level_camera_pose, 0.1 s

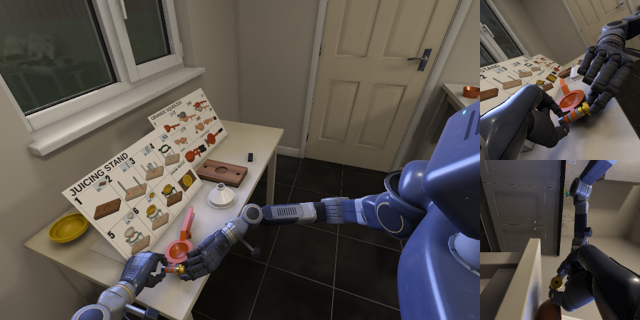R -167 628 372, -88 47 -10, -9 -37 -92, 17, tips 15 24 124, 15 70 125, 7 43 74, -10 40 65, -21 39 59. L -235 625 376, 19 86 48, -8 50 -86, 4, tips 15 -33 124, 16 -59 125, 7 -45 63, -10 -43 56, -22 -42 51. Base. Camera 671, -2 57 82, 100 3 0
R458657343412547490491463408017t500500500i500500500m500500500r500500500l500500500 L441656344519586548492550414004t500500500i500500500m500500500r500500500l500500500 B500500500

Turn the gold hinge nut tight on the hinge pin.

R458657343414551506490495401017t500501500m500500501 L441656344519586548492550414000t504471487i506529486
